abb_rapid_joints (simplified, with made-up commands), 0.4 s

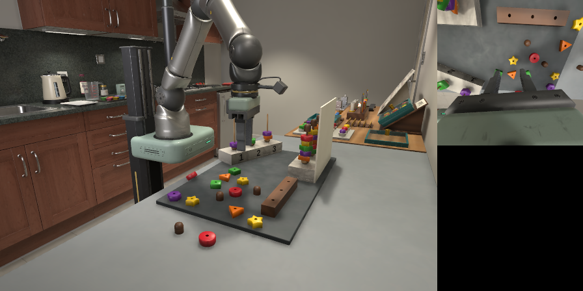R joints 8 29 -30 98 17 58 -50, 485 -266 118, -1 1 -100, 10 -99 -1, 42. Torso joints 501. Base. Camera 761 -892 314, -47 84 -28, 87 49 -2
MoveAbsJ [8.5,29.2,-29.8,98.2,16.8,57.6,-50.4], v10, fine, tool0;
g_MoveTo 42.2;
Set_torso [501.2];
Set_base [0.0,0.0,0.0];

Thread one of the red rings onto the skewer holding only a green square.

MoveAbsJ [16.7,39.1,-28.5,91.1,21.6,55.7,-51.6], v300, fine, tool0;
